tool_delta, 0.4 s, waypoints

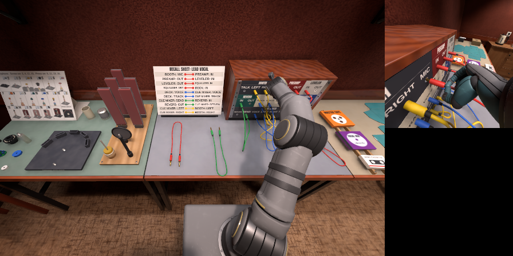R 448 490 641, 2 80 60, 100 1 -5, 0, tips 14 33 90, 17 39 91, 5 37 54. Base. Head 0 49. Camera 710, 0 75 66, 100 0 0

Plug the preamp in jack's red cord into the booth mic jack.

R510500506500499500500t503515492i503487489m500501499 B500500500
